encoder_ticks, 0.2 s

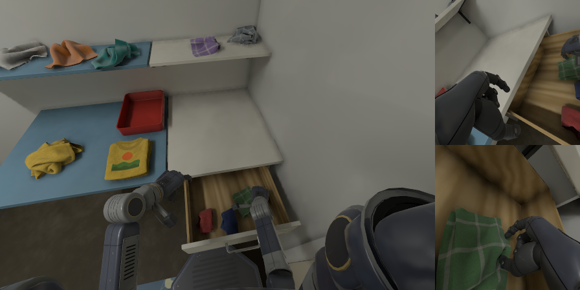R joints 35 -20 -21 80 -37 -24 25, 367 -261 594, 2 -17 -98, 96 -28 7, 12, tips 13 33 124, 21 85 126, 6 34 76, -9 33 67, -20 33 62. L joints 6 -14 -13 123 23 -70 -34, 370 69 844, 14 -11 -98, -76 63 -18, 42, tips 12 -8 125, 21 -88 125, 6 -44 68, -10 -41 61, -21 -40 55. Torso joints 571. Base. Head -10 52. Camera 105 -22 1426, 61 -10 -79, -17 -98 -1
2441,1826,1806,2964,1632,1771,2336,12,13,33,124,21,85,126,6,34,76,-9,33,67,-20,33,62,2119,1893,1902,3451,2312,1248,1656,42,12,-8,125,21,-88,125,6,-44,68,-10,-41,61,-21,-40,55,571,0,0,2048,1935,2639

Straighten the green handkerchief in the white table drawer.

2458,1819,1782,2956,1598,1775,2368,14,15,31,125,21,85,126,6,35,76,-9,32,68,-18,34,62,2119,1894,1902,3451,2312,1248,1657,42,12,-9,124,21,-88,125,6,-44,68,-10,-41,61,-21,-40,55,571,0,0,2048,1935,2639
